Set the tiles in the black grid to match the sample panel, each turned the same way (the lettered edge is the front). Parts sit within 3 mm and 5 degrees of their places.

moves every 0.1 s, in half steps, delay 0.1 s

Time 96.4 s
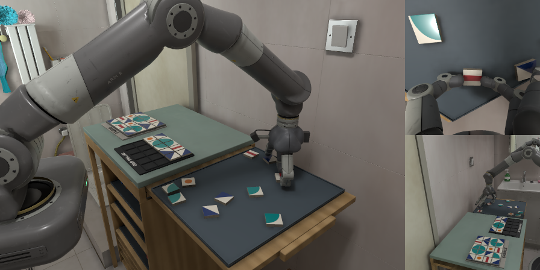C524 R556621447500600503508497600032t500471659i530624657m500526661r470625657e485502398

Rt500499499i500497503m500497498r500497502
Ri500494505r500495504
R500498500t500502499m500497499r500493505
R498484501r500494505
R495464503i500495503r500495504
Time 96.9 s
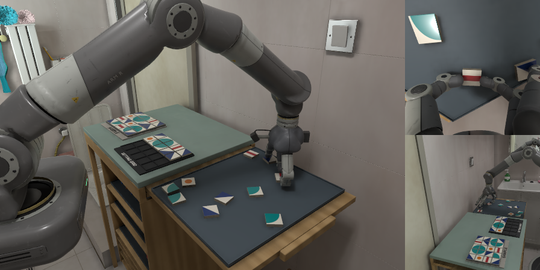C524 R556621447500600503508497600032t500470658i530619662m500525660r470619661e484501398

R482446508500498500500i500495504r500496503
R461434517500494500500r500497502
R437442530500488500500
R417466540500484502500
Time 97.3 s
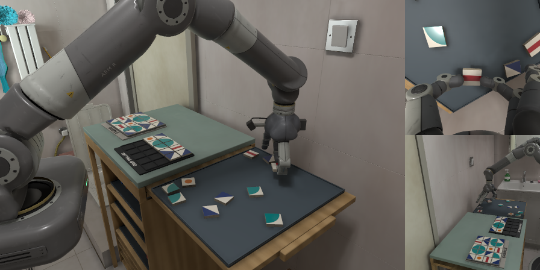C524 R550609450501600504504496600032t500470658i530614666m500525660r470614665e477492397

R406488541500484502500
R403498545500484502500
R403500545500482500500
R403500545500482500500
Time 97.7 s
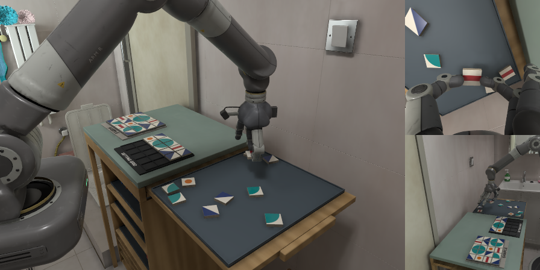C524 R529606460500600503491497600032t500470658i530614666m500525660r470614665e467484400

R403498545500484502500
R405498545500484502500
R403500545501482502500
R403500545501482502500
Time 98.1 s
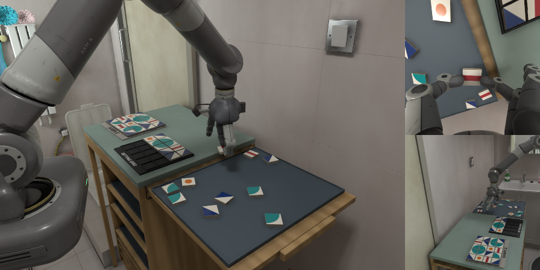C524 R508606470499600504478496598032t500470658i530614666m500525660r470614665e459479403

R405500545500482500500
R403500547500482500500
R403500545500484502500
R405498543501484502500
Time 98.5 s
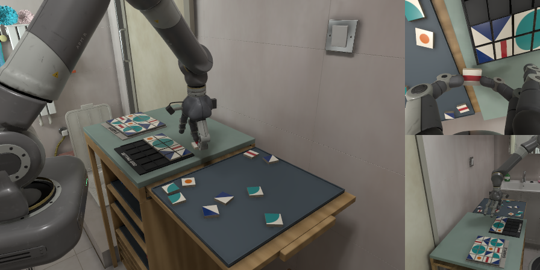C524 R486606480499600504465496594032t500470658i530613666m500525660r470614665e452477407

R405498545502482500500
R403500547500482500500
R403500545500484500500
R405500543501484502500
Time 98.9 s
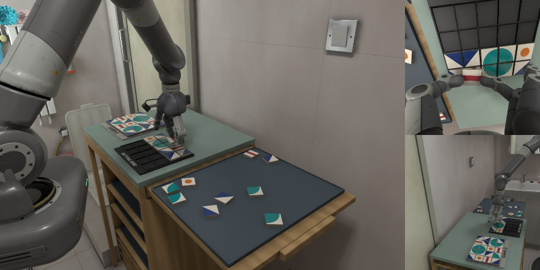C524 R464606490498600504453496588032t500470658i530613666m500525660r470614665e446477412

R403500543501484502500
R405502545502486500500
R412508541502488500500
R429516532
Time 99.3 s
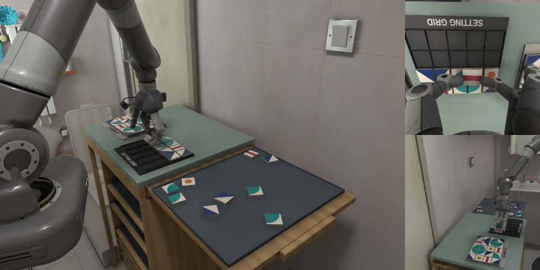C524 R443607500497600504443495582032t500470658i530613666m500525660r470614665e440478419

R451522523500498500500
R474524512
R491518504
hold
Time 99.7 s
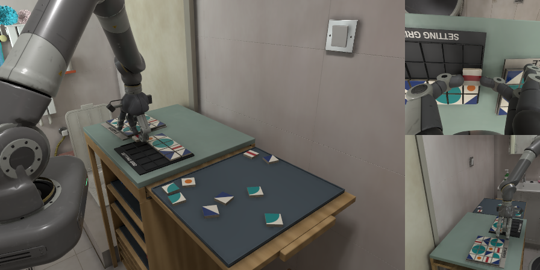C524 R434612505497600504442496581032t500470658i530613666m500525660r470614665e438481424

hold
hold
hold
hold
R500506500
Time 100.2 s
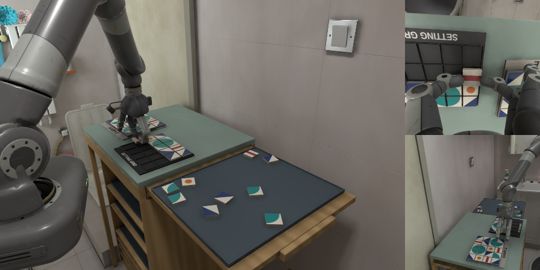C524 R434612505497600504442495581032t500470658i530613666m500525660r470614665e438481424

R500512500
R500514498
R500512498
hold
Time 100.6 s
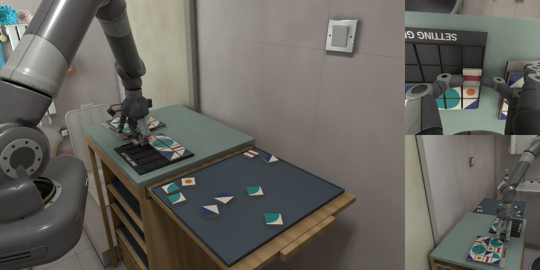C524 R434615504497600504442495581032t500470658i530613666m500525660r470614665e439483425

R500502500
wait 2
Rt500501500r500499501
R500500498m500499500
Rt500499500m500501500r500501500
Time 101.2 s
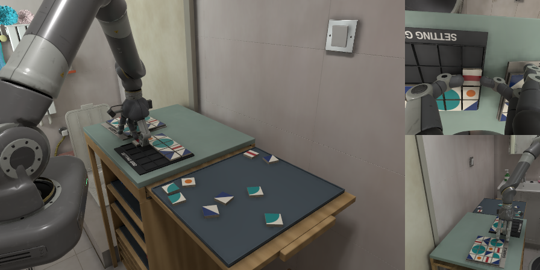C524 R434615505497600504442495581032t500470658i530613666m500525660r470614666e439483426

R500498498t500498500m500503500r500500499
R505480495t500496500m500504500
R513462487i500505496m500505500r500505496
R534458463500498500500i500508494r500508495
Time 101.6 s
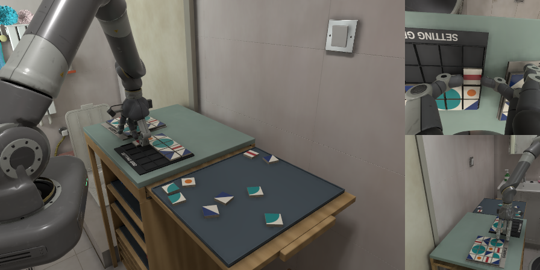C524 R435612504497600504442495581037t500468658i530614666m500528660r470613665e439480423

R556466439500496500500t500499500i500509493r500509494
R567480425500494500500i500506495r500505496
R572494421498492500500i500503497r500503497
R572500421498492500500
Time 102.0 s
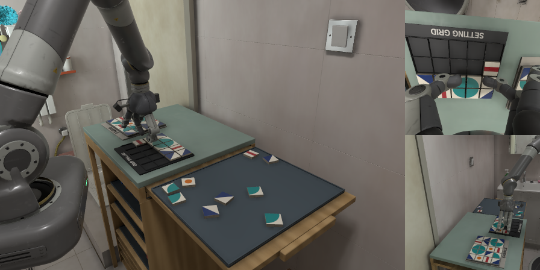C524 R447606490497600505438495579041t500466658i530623659m500531660r470623659e442473409

R574500423498492500500i500502498r500503497
R574500421498494500500i500504496r500505496
R574500421498494500500e508486459
R572500421498492500500r500502498
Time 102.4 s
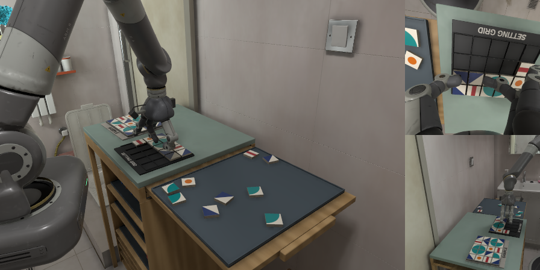C524 R464606472497600504434495575041t500466658i530621660m500531660r470624658e445470399

R572500421498492500500i500503497
R574500421498494500500
R574500421498494500500
R572500422498492500500i500503497
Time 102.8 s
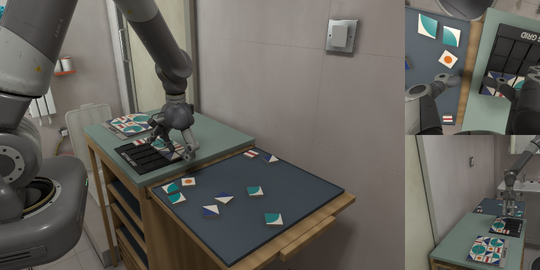C524 R480606454497600503430496571041t500466658i530621661m500531660r470625657e448468389

R572500421498492500500
R572500421498494500500
R572502421499494498500i500503497
R570512422499494498500
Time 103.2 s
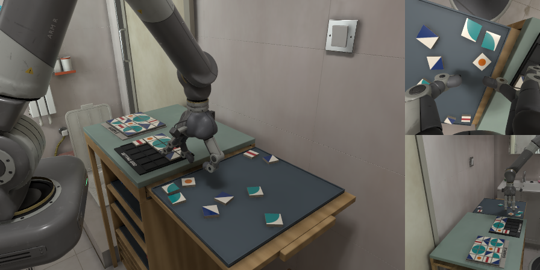C524 R496606437497600503425496566041t500466658i530620661m500531660r470625657e452468381

R564524429498494500500i500503497
R549542450i500503497
R530554470i500503497
R514546485i500503497
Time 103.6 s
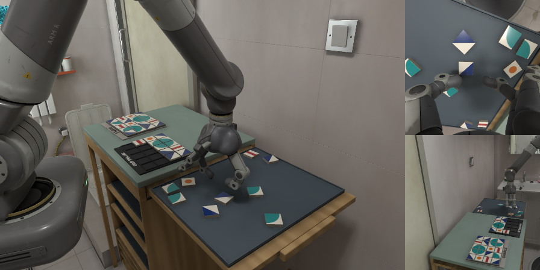C524 R509613423497600502423496564041t500466658i530617663m500531660r470625657e461473378

R505530495
R500514500i500505496
Ri500506495
R498500500i500505496
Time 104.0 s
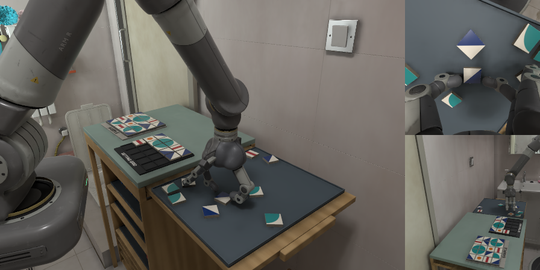C524 R510619422497600502423497564041t500466658i530617664m500531660r470625657e463475379

Ri500505496
Ri500505496
R500504500500498500500i500505496
R500510502
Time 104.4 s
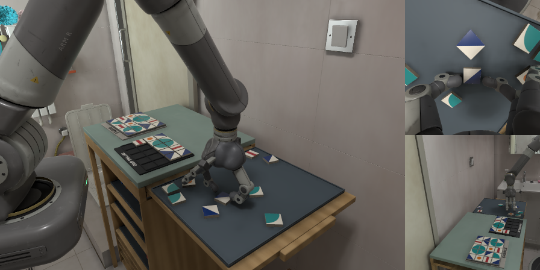C524 R510619422497600502423497564041t500466658i530622659m500531660r470625657e464475379

R500512502
R500510500
Ri500502498
hold
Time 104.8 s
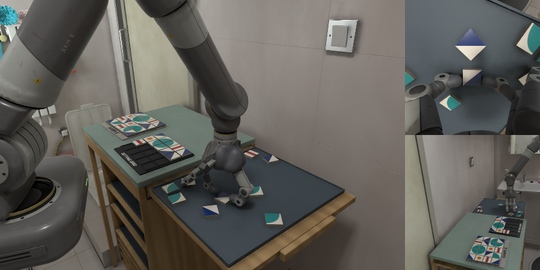C524 R510622422497600502423497563041t500466658i530623659m500531660r470625657e465476379

hold
Rt500506500i500502498m500495500
hold
Rm500495500
Rt500504500m500495500
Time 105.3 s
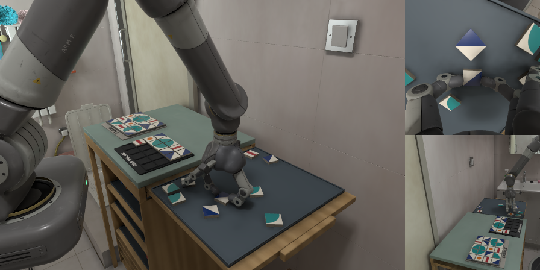C524 R510621422497600502423497563032t500471658i530622660m500526661r470625657e465476379

Rt500499499m500498499
Ri500500499m500497498r500496504
Rt500501499i500499501m500496498r500494505
R500496500i500498501m500497499r500494505
R498484501
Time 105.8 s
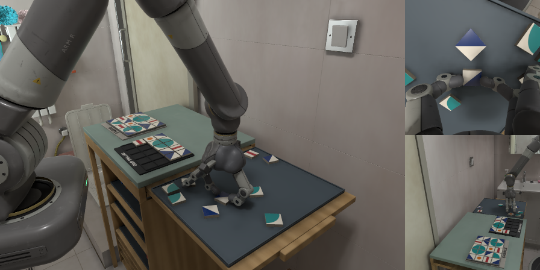C524 R510621422497600502423497563032t500470658i530619662m500525660r470619662e465476379

R497466503i500499500r500495503
R491452510500508500500i500495503r500495503
R481442520500520500500i500495504r500496503
R468448531500528500500
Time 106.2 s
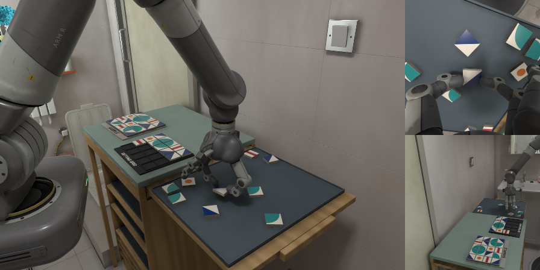C524 R508611425498600502428497569032t500470658i530615664m500525660r470614665e457471378

R462464540500534500500
R459482544500536500500
R458494546500536502500
R456498545500536502500
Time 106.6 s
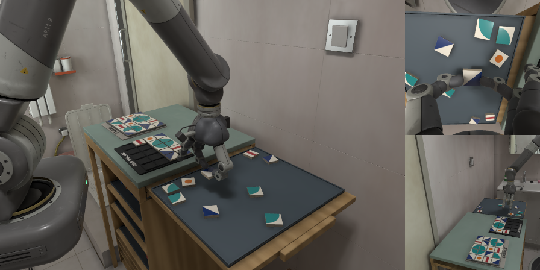C524 R498606434499600502449497586032t500470658i530613666m500525660r470613666e450467383

R456498547500534500500
R456500547502534500500
R456500547502536500500
R456500545500536500500
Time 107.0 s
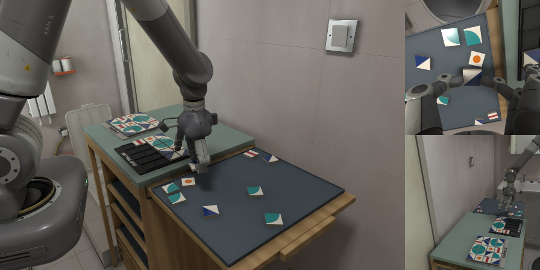C524 R489606445499600503475497597032t500470658i530613666m500525660r470613666e446467388

R454500547500534500500
R456500547502534500500
R456498547502536500500
R456498547500536502500
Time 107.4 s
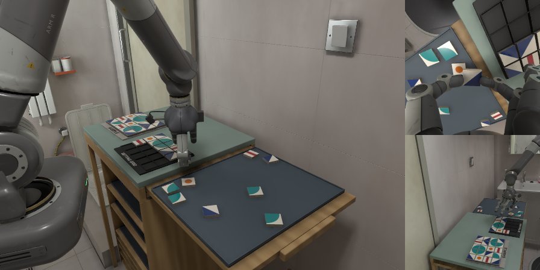C524 R479606455500600503503497600032t500470658i530613666m500525660r470613666e442467394

R456500547500536502500
R456500547502536500500
R454500545502534500500
R456500545500534500500
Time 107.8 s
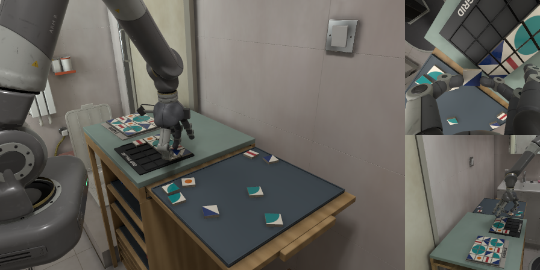C524 R468606466501600503530497595032t500470658i530613666m500525660r470613666e438467400

R456500547500536500500
R456498547500536500500
R456498547500536500500
R456500547502534500500
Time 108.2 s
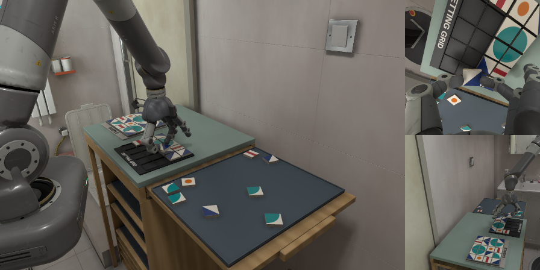C524 R459606476501600502556497583032t500470658i530613666m500525660r470613666e434469407

R456500547502534500500
R454500549500536500500
R451502550500536500500
R451508550500526500500
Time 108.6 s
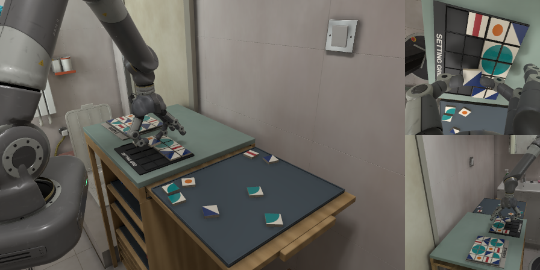C524 R448606487502600502577497564032t500470658i530613666m500525660r470613666e429472414

R454518547500514500500
R466524537502506499500
R481524520
R493516504
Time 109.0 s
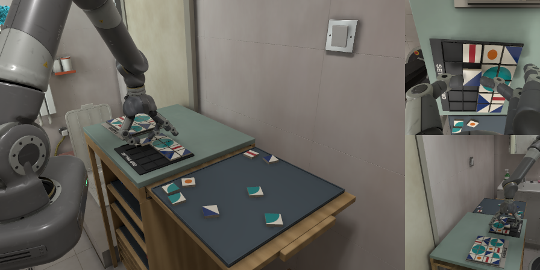C524 R441611495503600502581497559032t500470658i530613666m500525660r470613666e427476422

hold
R500500500
hold
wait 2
R500506500
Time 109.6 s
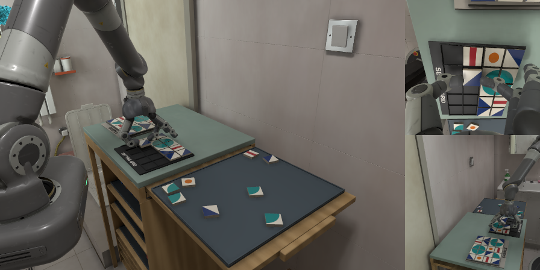C524 R441612495503600502581496559032t500470658i530613666m500525660r470613666e427476422

R500510502
R500512502498500501500
R498510500
R500506500500500500500
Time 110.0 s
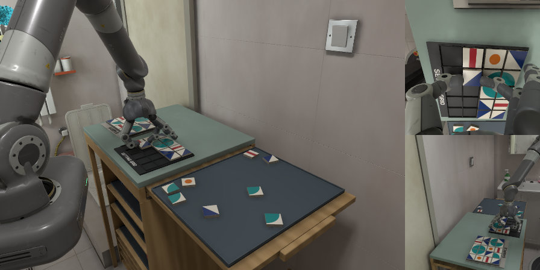C524 R440614496502600501581498559032t500470658i530613666m500525660r470613666e428477424

hold
hold
R500500498m500498500
R500502498t500501500m500499500
Rt500499500m500501500
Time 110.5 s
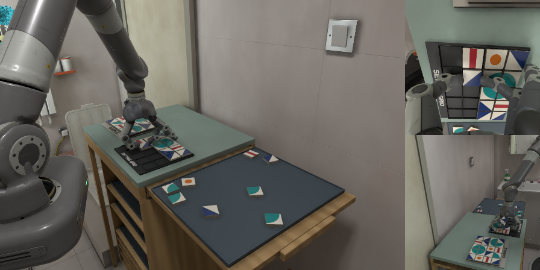C524 R440615496502600502581497559032t500471658i530613666m500526661r470613666e428477424

R500498500t500497500m500502500
R503482495t500496500m500504500
R509466488500502500500t500496500i500501499m500505500r500501499
R527460465500508500500t500498500i500506495r500506495
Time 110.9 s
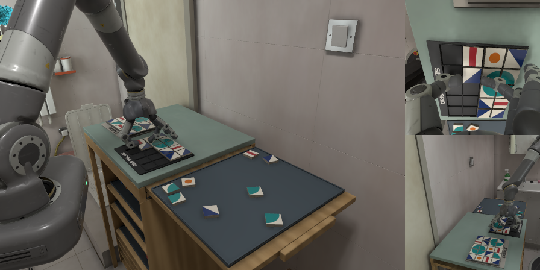C524 R441611494502600502581497558038t500467658i530613666m500529661r470613666e427475421

R546466443500514500500i500508493r500509493
R558478429500518500500i500508494r500508493
R563492426500522502500i500506496r500506495
R565498425498522501500
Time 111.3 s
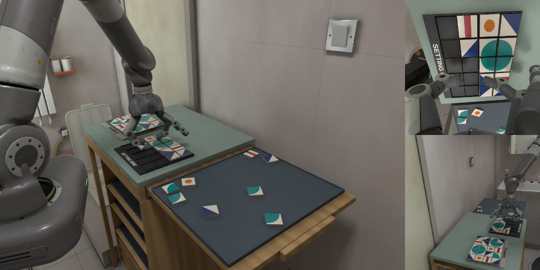C524 R453606480502600502588497547041t500466658i530623658m500531661r470622659e429469410

R564500423498522500500i500501499
R564500423500522500500
R564500423500522500500i500502498
R565500425498522500500
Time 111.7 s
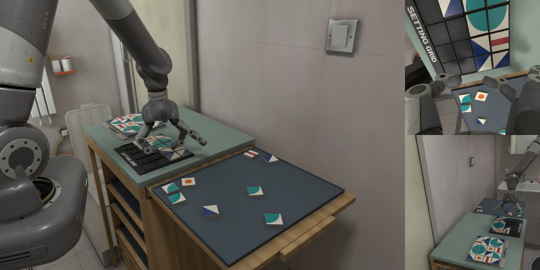C524 R468606463502600502595497531041t500466658i530622660m500531661r470624657e431466402

R563502425498522500500
R558516428498520500500
R554532437500518500500i500504497
R537546455500512500500
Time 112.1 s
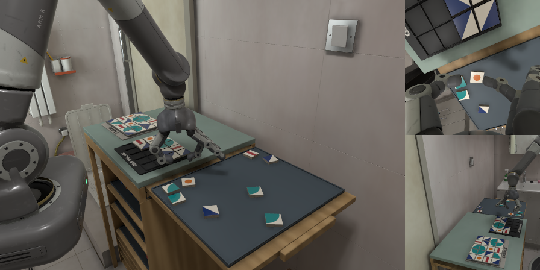C524 R481610447502600501599498516041t500466658i530623659m500531661r470624657e436466398

R522550475i500502498
R509540488499502498500
R501528494
hold
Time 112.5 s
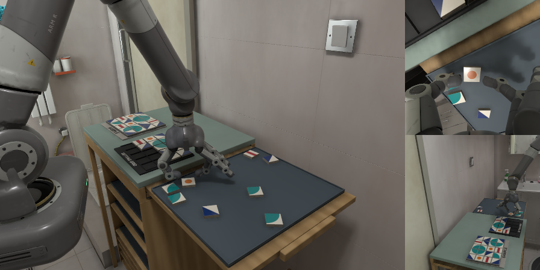C524 R484619443503600500599497513041t500466658i530625656m500531661r470624657e441469402

R500502500
hold
hold
R500506500
R500510500
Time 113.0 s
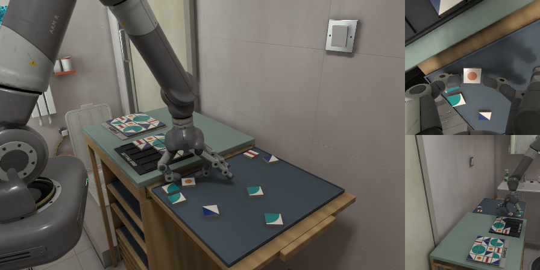C524 R484620443503600500599497513041t500466658i530625656m500531661r470624657e442470403

R500510500
R500508500
R500506500
hold
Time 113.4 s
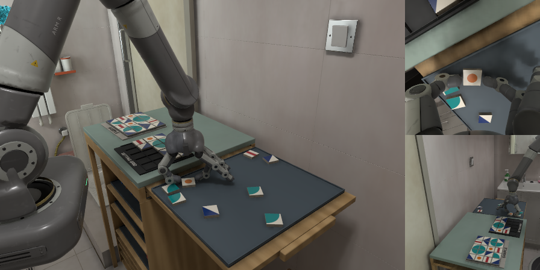C524 R484621443503600500599497513041t500466658i530625656m500531661r470624657e443471404

hold
Rt500505500m500495500
Rt500506500
Rm500494500
Rt500504500m500494500
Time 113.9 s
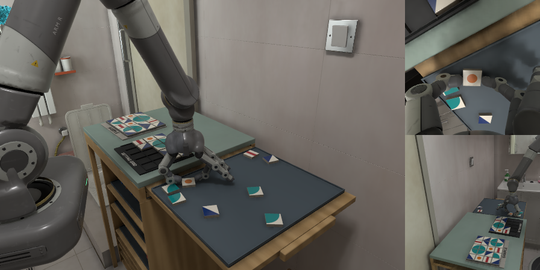C524 R484622443503600500599497513033t500470658i530625656m500527661r470624657e443471404

Rt500499500i500499501m500498499
Rt500500499i500495504m500497498r500496504
Ri500493506r500494505
R500498500t500502499i500493506m500497499r500493506
R500492500i500493505r500495504
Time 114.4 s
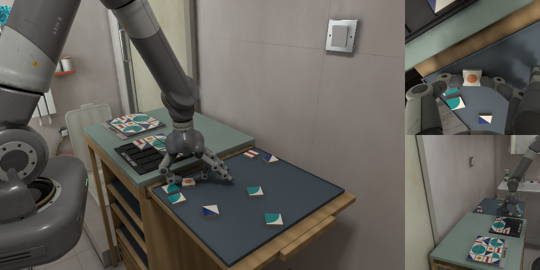C524 R484622443503600500599497513032t500470658i530620661m500525660r470620661e443471404

R500476502500498500500r500495504
R495460505i500496502
R483444519500490500500
R469436534500482500500
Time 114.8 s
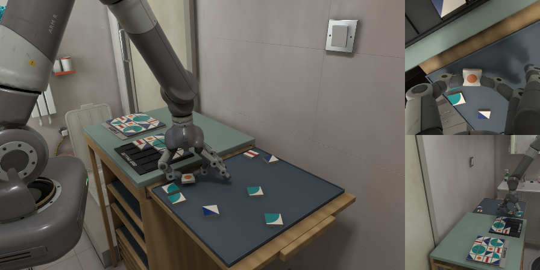C524 R483615444503600500599497515032t500470658i530613665m500525660r470615665e438467399

R455452553500478500500
R443474569500474500500
R438492578500474502500
R437498575500474502500
